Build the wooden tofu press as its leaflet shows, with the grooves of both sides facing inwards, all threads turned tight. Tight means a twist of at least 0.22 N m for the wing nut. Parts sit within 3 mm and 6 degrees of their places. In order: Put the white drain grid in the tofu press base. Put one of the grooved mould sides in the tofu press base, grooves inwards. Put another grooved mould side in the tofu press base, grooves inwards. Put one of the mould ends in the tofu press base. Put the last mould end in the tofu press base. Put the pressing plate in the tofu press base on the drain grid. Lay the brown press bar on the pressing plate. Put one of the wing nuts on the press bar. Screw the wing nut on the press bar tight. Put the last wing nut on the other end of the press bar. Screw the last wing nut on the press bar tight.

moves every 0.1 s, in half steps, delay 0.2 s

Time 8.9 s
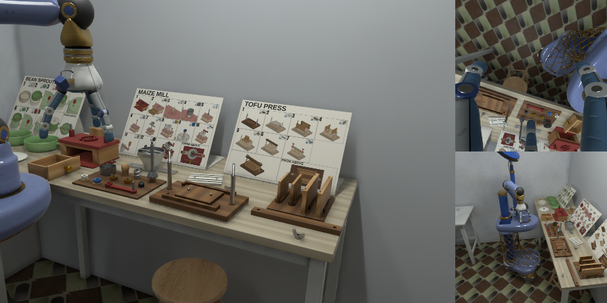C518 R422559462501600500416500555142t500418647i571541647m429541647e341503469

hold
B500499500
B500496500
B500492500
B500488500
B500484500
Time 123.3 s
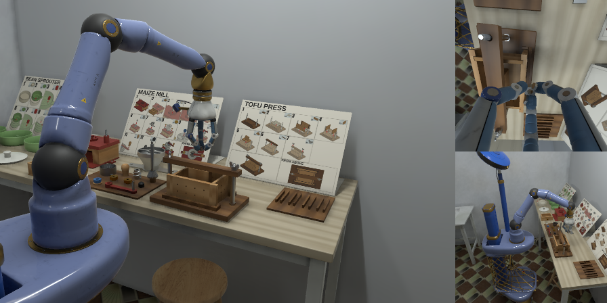C518 R483588549502600501568498573013t500485647i511507646m488507646e424505495

R457480486498420502500
R457484486498420500500
R457486488500420500500
R457490488500422500500
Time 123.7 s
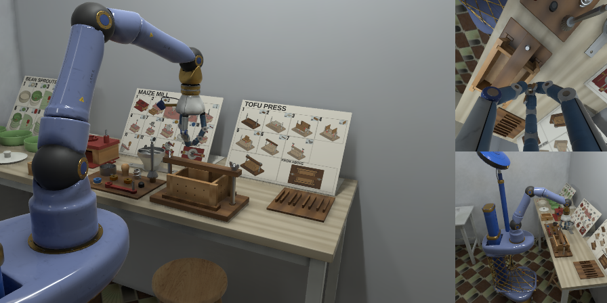C518 R474584546501600501517499599013t500485647i511507646m488507646e422500486

R457494486498422500500
R459500488498426502500
R465504489498434502500
R475512492500450500500
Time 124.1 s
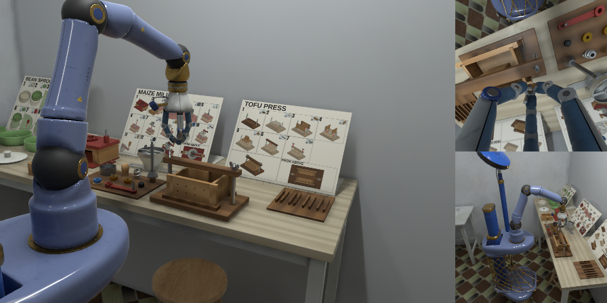C518 R464583543501600501461500592013t500485647i511507646m488507646e420497479

R483518494500468500500
R490514497
hold
R500500500500500500500
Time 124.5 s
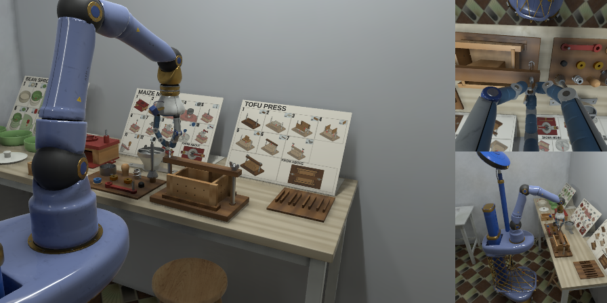C518 R461586542501600501439500579013t500485647i511507646m488507646e420496477

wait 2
R500508500i491492494m510492494
R498514498500500502500
R498512498
R500508500
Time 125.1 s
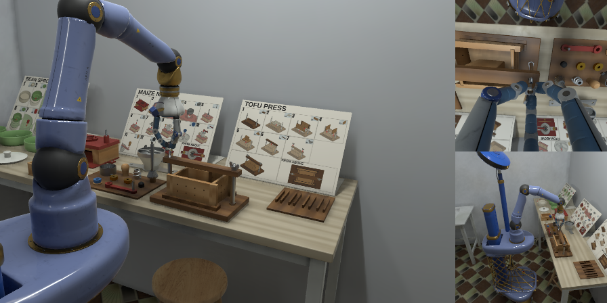C518 R461587542501600501439500579013t500485647i511507646m488507646e420497477

R502506500
R502506500
R500504500
R500504500
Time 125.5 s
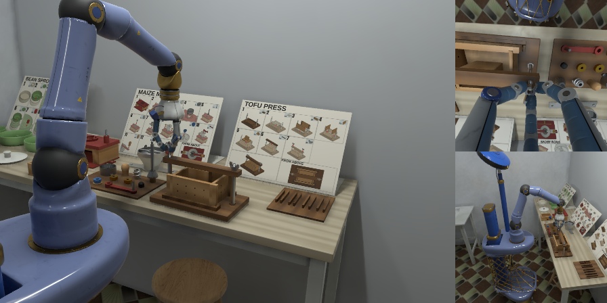C518 R460589542500600501439499579013t500485647i511507646m488507646e420497478

hold
hold
hold
R500504500
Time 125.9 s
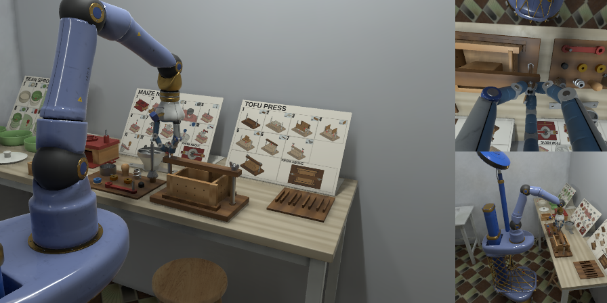C518 R460590542500600501439499579013t500485647i511507646m488507646e420497478

R500510500
R500512500
R500510500
R500508500
R500506500
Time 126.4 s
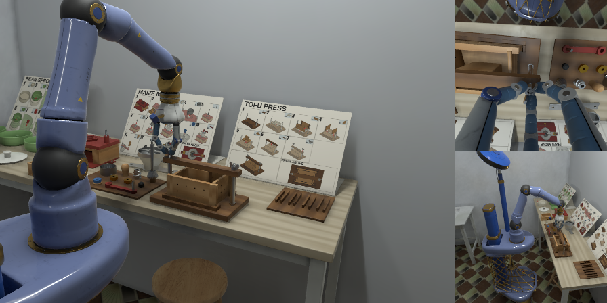C518 R460592542500600501439499579013t500485647i511507646m488507646e420497479

R500504500
Re492502503
R502502500
hold
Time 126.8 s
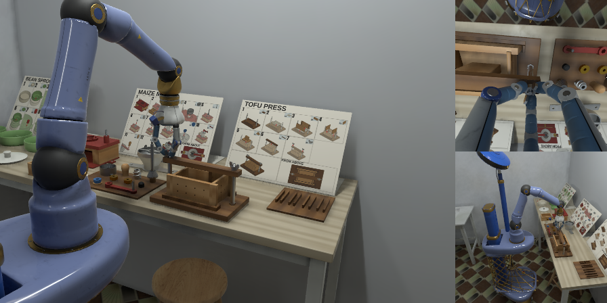C518 R460593542500600501439499579013t500485647i511507646m488507646e420497479

hold
Rt500505498i495496498m505495498
R500500500t500499500i499500500m500499500
Ri501500500m499500500
Rt500498500i501500500m499501500
Ri502501499m498501499
Rt500497500i502501500m497501500
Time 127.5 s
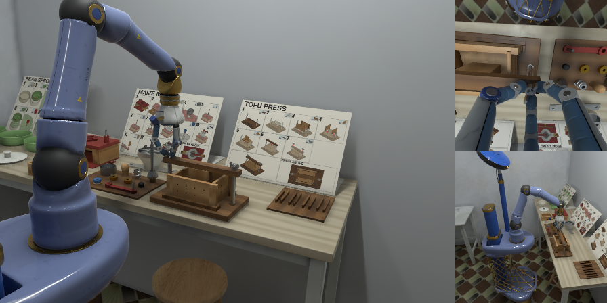C518 R460593542500600501439499579017t500482647i513508647m486509647e419498480

R500498500t500493500i509505500m492504500
R496496502t500488500i513507500m488506500
R490494505t500484500i516508500m485508500
R487492509t500483499i516509500m484509500
R481492512t500483499i516509500m484509500
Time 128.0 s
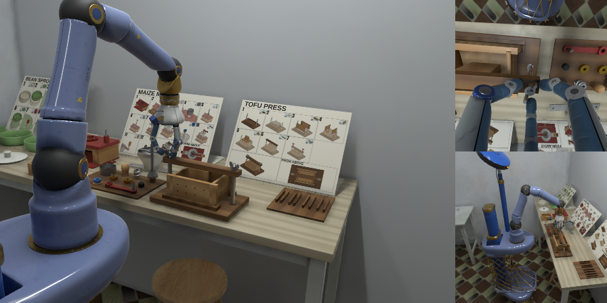C518 R460592543500600501439499579042t500470647i525514647m475514647e419497479

R477492514t500483500i516509500m484509500
R475494516t500485500i514508500m486508500
R475496516
R479498514
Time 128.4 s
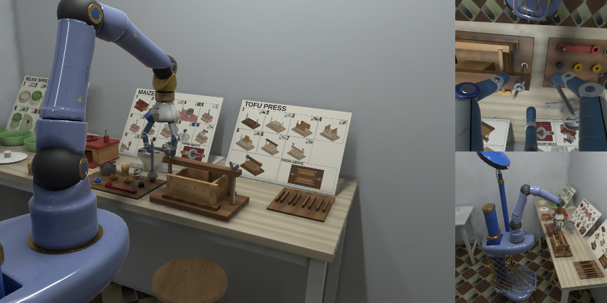C518 R455591545500600501439499579085t500449647i543525647m457525647e418497480

R483498512t500499500
R489500507
hold
hold
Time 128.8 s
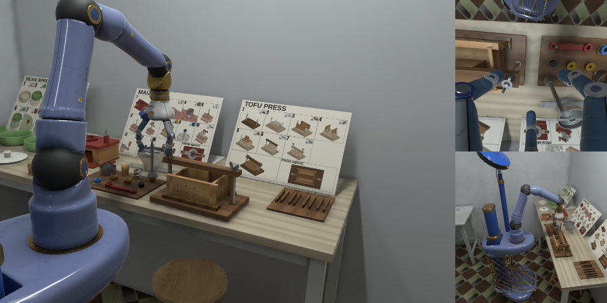C518 R451591548500600501439499579095t500445647i548527647m452528647e417498480

hold
R486498505
R475498514502498498500
R476500526
R485500534500500500500
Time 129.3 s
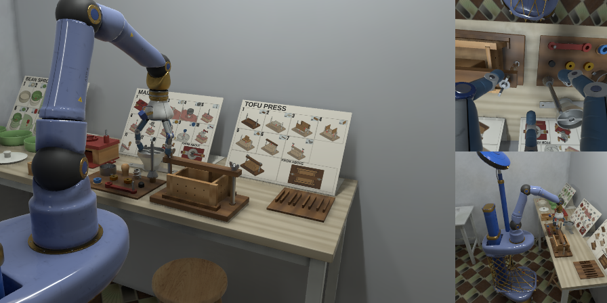C518 R450591548500600501439499579095t500445647i548527647m452528647e417498480

R501500538
R517500535t500504500
R530500525t500505500
R537500511t500504500
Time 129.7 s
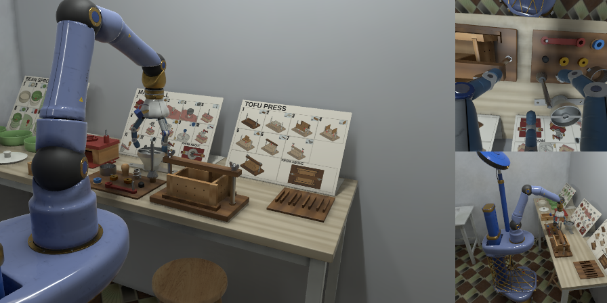C518 R448590555501600501439500579097t500442647i548528647m452528647e417500486

R540500494
R534500481t500499500
R521500468t500497500
R508500461t500496500
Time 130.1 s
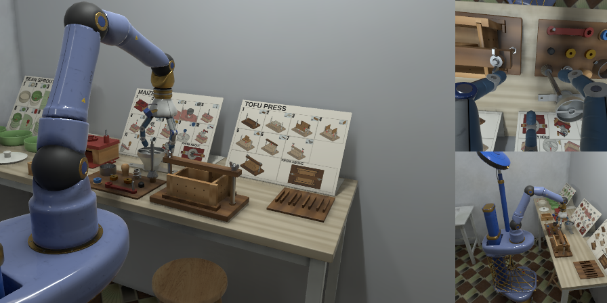C518 R455590557501600501439499579092t500449647i548528647m452528647e419501488

R492500461t500494500
R479500468t500494500
R468500481t500494500
R461500494t500496500
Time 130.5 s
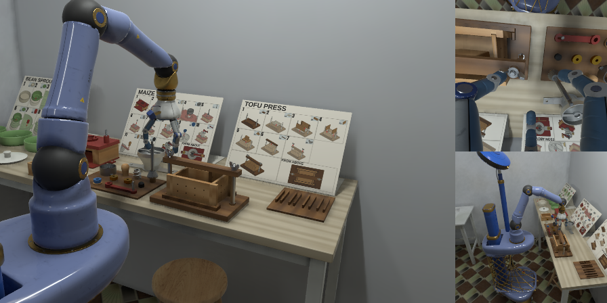C518 R456591550501600502438499579093t500447647i548528647m452528647e418498482

R463500509
R470500523t500501500
R483500536t500503500
R498500538t500505500
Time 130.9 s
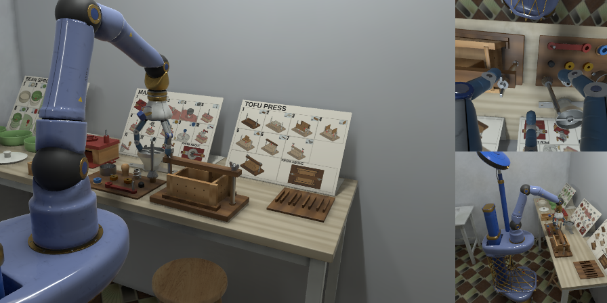C518 R449591549501600502438499579098t500439646i548528647m452528647e416498481

R513500537t500506500
R527500530t500507500
R536500515t500506500
R540500500t500503500
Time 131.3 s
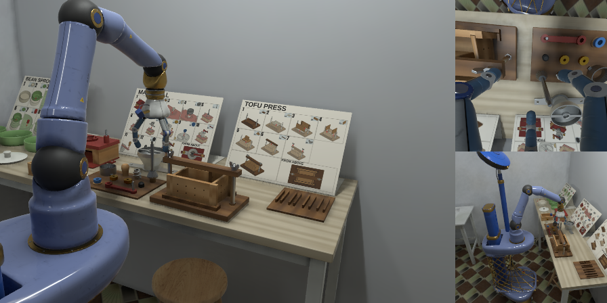C518 R449591556501600501439500579096t500443646i548528647m452528647e417501487

R537500485
R527500471
R513500463t500496501
R498500460t500494501
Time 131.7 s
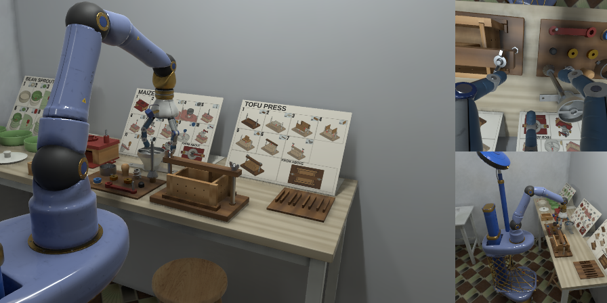C518 R455591557501600501439499579092t500449646i548528647m452528647e419501488

R483500465t500494501
R470500475t500495500
R461500490t500496500
R460500506t500498499
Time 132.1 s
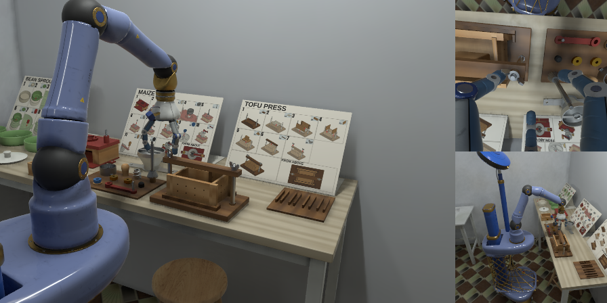C518 R455591549501600502438499579094t500445647i548528647m452528647e418498481

R468500523
R479500532t500502500e488508525
R493500537t500504500
R507498537t500506500
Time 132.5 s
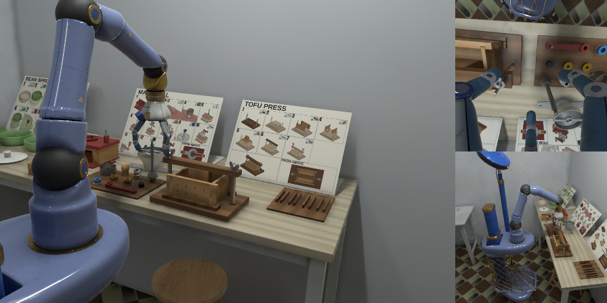C518 R448591551501600502438499579098t500439646i548528647m452528647e416498482

R523500532t500507500
R534500521t500507500
R541500504
R539500488
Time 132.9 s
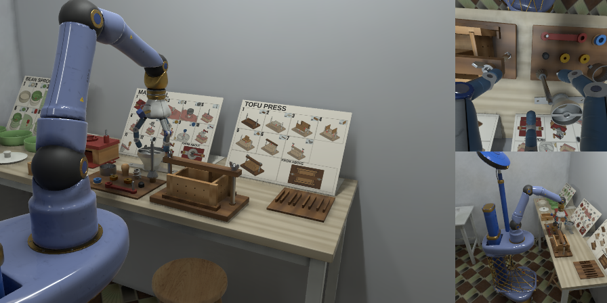C518 R450591557501600501439500579095t500445646i548528647m452528647e417501488

R530500475
R517500466t500497501
R502500460t500495501
R488500461t500493501
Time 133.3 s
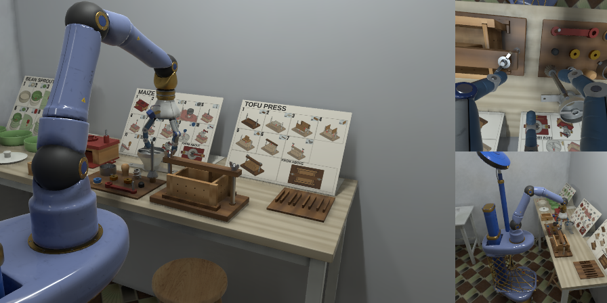C518 R457591555501600502438499579091t500451646i548528647m452528647e419500487

R473500472t500493500
R462500485t500494499
R460500502
R465500515
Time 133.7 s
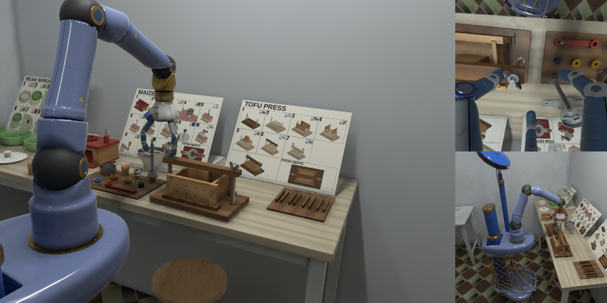C518 R454591548501600502438499579096t500443647i548528647m452528647e417498480

R475500530t500503500
R487500537t500505500
R505500538
R519500534t500507501
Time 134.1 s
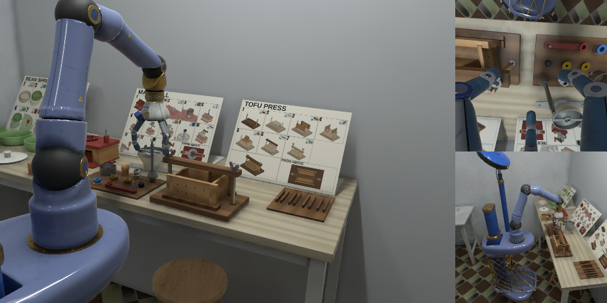C518 R447592552501600501438500579099t500439646i548528647m452528647e416499483

R530500523
R539500510t500505501
R539500492t500502500
R534500479
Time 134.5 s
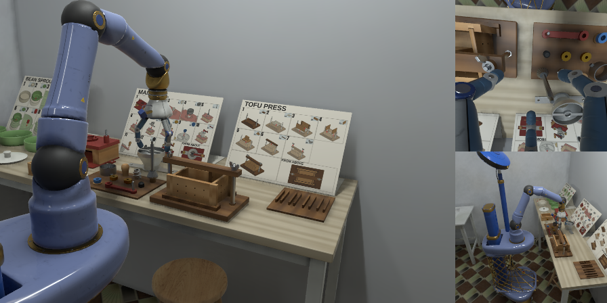C518 R451592558501600501439500579093t500447647i548528647m452528647e418501489

R519500468t500497500
R507500465t500495500
R500500476t500493500
Rt500493500
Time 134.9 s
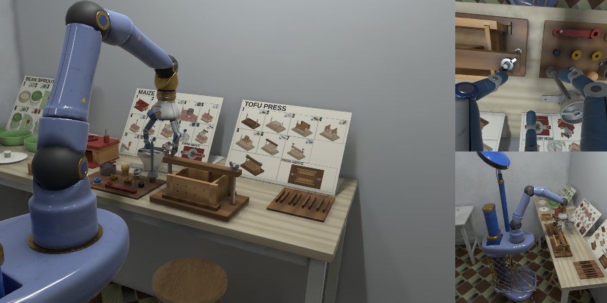C518 R457592554501600502438499579091t500451647i548528647m452528647e420500487

R498500496t500494499
Rt500495499
hold
hold
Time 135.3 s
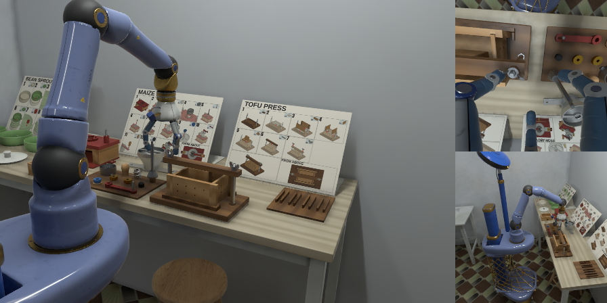C518 R457592551501600502438499579095t500445646i548528647m452528647e419499484

R503500494500490500500t500501500i499499500m502499500
R505500489500480500500t500509501i494497500m507496500
R507500487500476500500t500513501i490494500m510494500
R509500487500474500500t500511500i490494500m510494500
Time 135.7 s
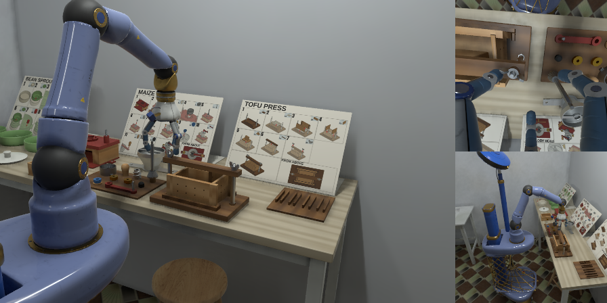C518 R457592550501600501434500575095t500444646i548527647m453527647e420499484

R509500485500474500500t500511500i490494500m510494500
R507500485500476500500t500512500i489494500m511494500
R507500487500478500500t500512500i489494500m511494500
R505500491500480500500t500512500i489494500m511494500
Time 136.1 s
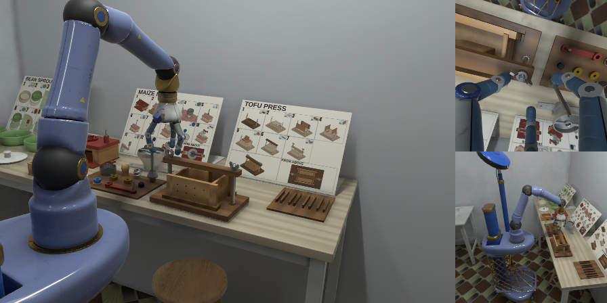C518 R458592547501600502421500562066t500459647i536520647m465520647e421498481

R505500491500482500500t500513500i489494500m511494500
R505500491500484500500t500507500i495497500m505497500
R503500494500488500500t500509497i487493495m512493495
R502500496500490500500t500502500i497498500m502499500
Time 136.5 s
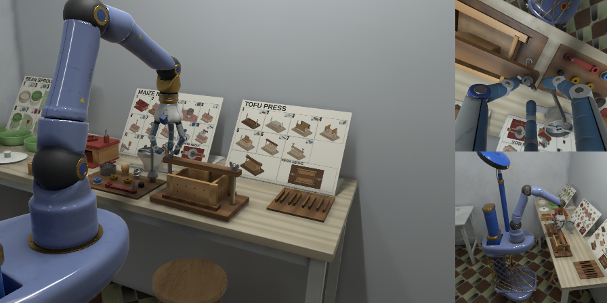C518 R460592545501600502414500550036t500475647i523513647m478513647e421498480

R502500496t500506498i493496497m507496497
R502500496500496500500t500516493i481489489m519489489
Rt500501500i499499500m501499500
R500500500500506500500t500507497i489494495m509494495
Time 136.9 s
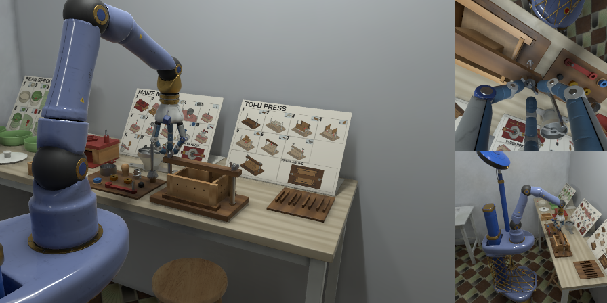C518 R460592544501600502411500545020t500481645i515509645m485509644e421498479

R504500502500544500500t500503499i495498498m500501501
R508500499500584500500t500494503i508505504m492505505
R508500499500604500500t500492504i510507505m488508507e487502509
R508500497500608500500t500492504i510507505m490506505
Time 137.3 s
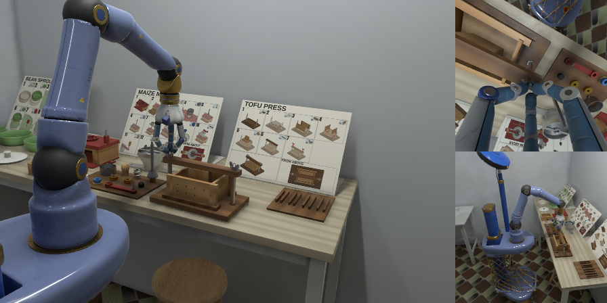C518 R461592544501600502421500562006t500486643i510505643m493504641e421498480

R508500495500608502500i505504502m496502501
R505500491500608502500i500499500
R503500492500608500500i498498499m501500500
R501500492500608500500
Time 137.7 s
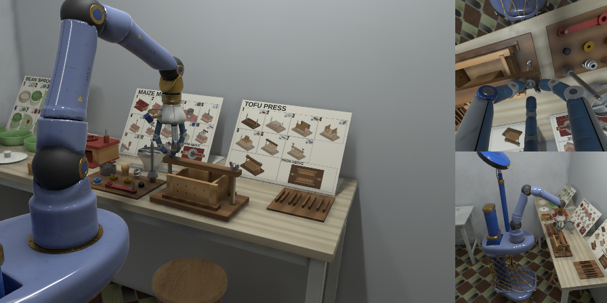C518 R462592543501600502487498599027t500479647i520512648m482510647e419498481

R501500490500608502500t500499500i498499499
R499500490500608502500
R495500490500608500500
R495500492500608500500t500499500e480500502
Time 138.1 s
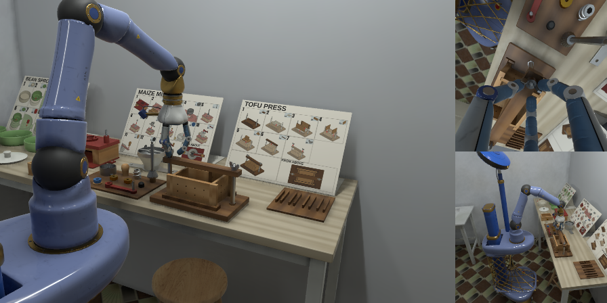C518 R463592541501600502561498579025t500479647i518510647m483510647e417498481

R493498493500608500500
R491498495500606500500i499500500
R494500497500598500500t500500499
R494500499500586502500
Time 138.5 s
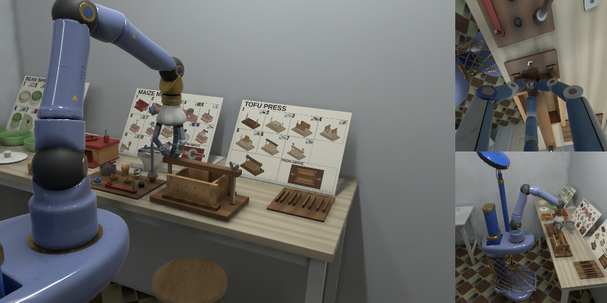C518 R462592540501600502599499513025t500479647i518510647m483510647e413498481

R494500499500576502500i497500500
R496500500500566500500i496500499
R496500502500558500500i494501499
R498500502500552500500t500500501i492501498
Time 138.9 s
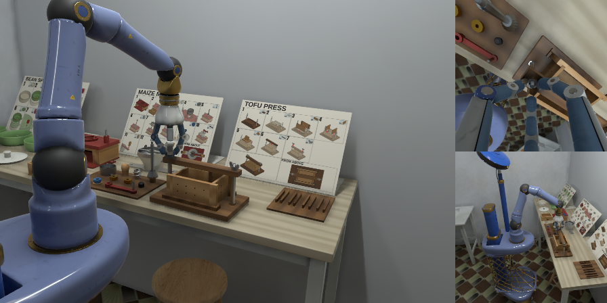C518 R460592539500600502589500454027t500480646i522509648m483510647e411498481

R498500502500546500500i491501498
R498500502500540500500i489501497
R500502504500536500500i487500497
R502502502500532500500i485500496e489506511
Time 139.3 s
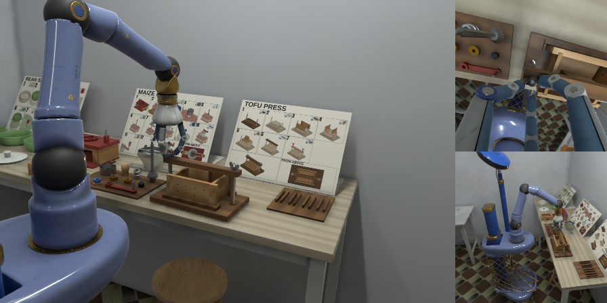C518 R459592539501600502568501427029t500480647i526508648m483510647e409498482

R502500502500528500500i482503495
R504500502500524500500i480504495
R504502502500518500500i479504494
R504502500500514500500i477504493
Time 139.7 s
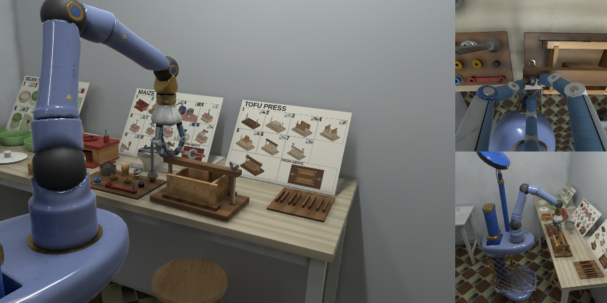C518 R458592540501600502552501414029t500481647i527507648m483510647e408499483

Ri476504493
Ri474504492
Rt500498500i473504491
Ri472504491
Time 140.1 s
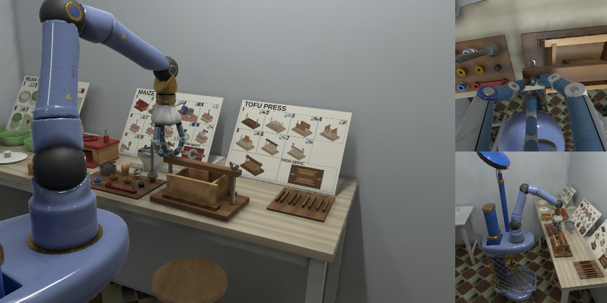C518 R458592540501600502546501411029t500481647i526508648m483510647e407499483

Ri472502490
Rt500498501i471502490
R506500497498486500500t500492501i475505490m495502500
R512500497498448500500t500485501i480509491m490505500
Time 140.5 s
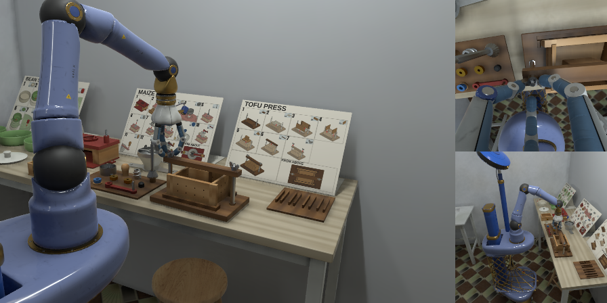C518 R458592540501600502546501411028t500480646i525508648m483510647e407499483

R512494497498436500500t500477500i487513492m486508500
R506474497498460500500t500471499i496519494m484509500
R497450492t500476498i508519497m484509500
R491426485t500487500i524513503m484509500
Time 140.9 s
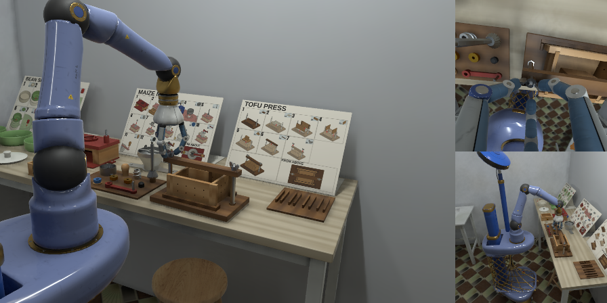C518 R460591540501600501572500431046t500463647i515517643m472516647e410498482

R485410471t500496501i526505505
R475406452t500501501i520500504
R468412439i512496502
R466426433i506496501
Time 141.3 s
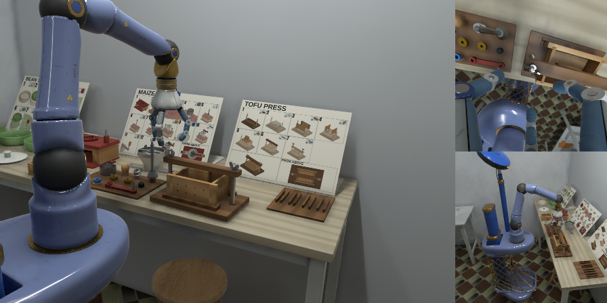C518 R458576535501600501573500432087t500445646i537531645m456526647e413493466

R470444438
R475464452
R483480469
R491492485
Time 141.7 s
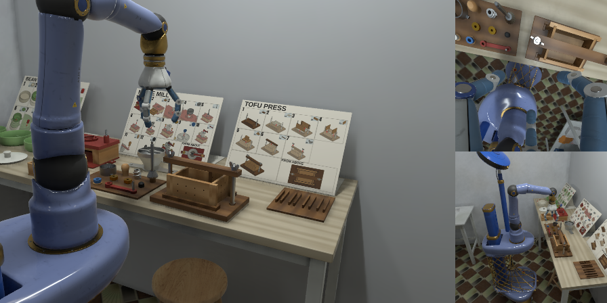C518 R451562522501600502573500432090t500447646i546527646m454526647e424493444

hold
R500500500
hold
hold
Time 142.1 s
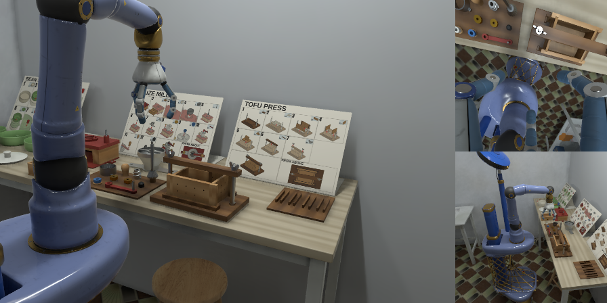C518 R450560519501600501573500432090t500447646i546527646m454526647e425493442

hold
hold
hold
hold
